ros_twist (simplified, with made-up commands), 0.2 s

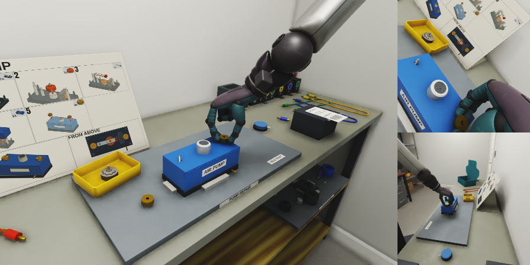R 519 156 97, -1 1 -100, 77 63 0, 19, tips 15 28 124, 23 61 125, 6 64 125, -10 41 61, -22 40 55. Camera 72 455 369, 80 -41 -45, -43 -90 5

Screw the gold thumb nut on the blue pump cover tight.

twist: {linear: {x: 0.001, y: 0.003, z: 0.001}, angular: {x: 0.00, y: -0.01, z: -2.07}}
gripper: {position: 0.004}
thumb: {thumb_x: 0.000, thumb_y: 0.000, thumb_z: 0.000}
index: {index_x: 0.000, index_y: 0.000, index_z: 0.000}
middle: {middle_x: 0.000, middle_y: 0.000, middle_z: 0.000}
ring: {ring_x: 0.000, ring_y: 0.000, ring_z: 0.000}
little: {little_x: 0.000, little_y: 0.000, little_z: 0.000}
